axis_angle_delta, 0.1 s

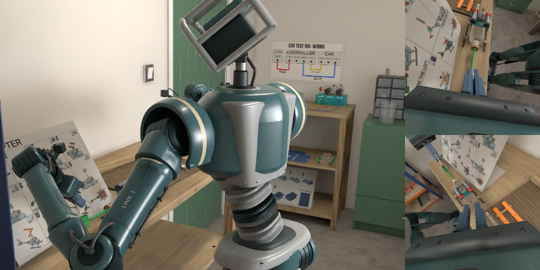R 379 -38 1063, 15 69 -71, 98 -21 1, 12. L 306 310 978, 19 -69 -70, -96 -27 0, 2. Base. Camera -637 902 1423, 64 -73 -24, -75 -66 2

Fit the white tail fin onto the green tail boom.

right rotation: 0.42 0.71 0.56 0.1
left position: 0.0 -0.4 -0.5; rotation: -0.78 -0.57 0.27 0.1; gripper: 0.4
base: 0.0 0.0 0.0
